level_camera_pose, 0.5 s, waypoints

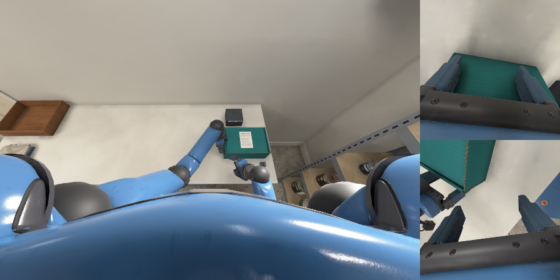R 137 747 224, -25 86 44, 43 50 -75, 93. L 74 835 391, 17 99 0, -1 0 100, 93. Base. Head 0 63. Camera 897, 0 89 46, 100 0 0
R534687306475586544543550425093 L519709348517599500499500600093 B500500500 E500500

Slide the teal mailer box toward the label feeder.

L524709348517598500499500600093
